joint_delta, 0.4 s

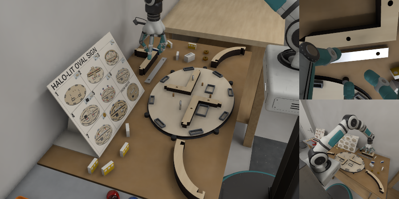R joints 24 50 77 0 54 133, 645 -262 100, -1 1 -100, -92 -38 1, 49, tips 0 -32 147, 113 -36 129, 19 26 147, -19 26 146, -113 -36 129. Torso joints 763. Base. Camera 313 1013 786, 21 -77 -60, -96 -26 -1

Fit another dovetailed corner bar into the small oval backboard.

R504579407501508759501t500500500i500500500m501501500r500500500l500500500 B500500500
